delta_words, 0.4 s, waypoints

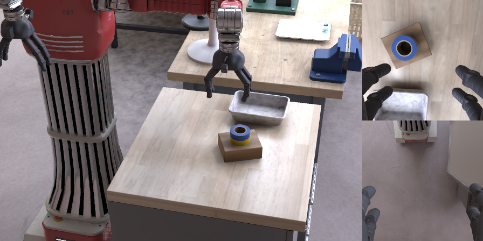R -501 880 1609, 0 100 0, 97 0 -25, 126, tips 18 -74 147, 18 74 147, -18 74 147, -18 -74 147. L 116 980 1563, -1 100 -5, -97 1 25, 89, tips 18 53 146, 18 -52 146, -18 -52 146, -18 53 146. Camera 1171, -2 57 82, 100 3 0

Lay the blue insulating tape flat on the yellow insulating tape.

R tipaway 0 L left 2 up 1 away 1 tipaway 0 open 1t500500500i500500500m500500500r500500500
